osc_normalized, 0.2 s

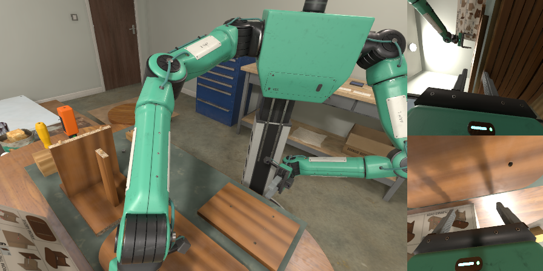R 806 -380 248, 21 -13 -97, 54 84 0, 100. L 360 -53 201, 84 -54 0, 0 -1 -100, 37. Base. Camera 951 -248 772, -85 -10 -53, -15 99 6

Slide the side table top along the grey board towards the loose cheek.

[-0.001, 0.008, 0.001, 0.000, 0.000, 0.000, -0.81, 0.001, 0.004, 0.004, 0.000, 0.000, 0.000, 0.33, 0.000, 0.000, 0.000]
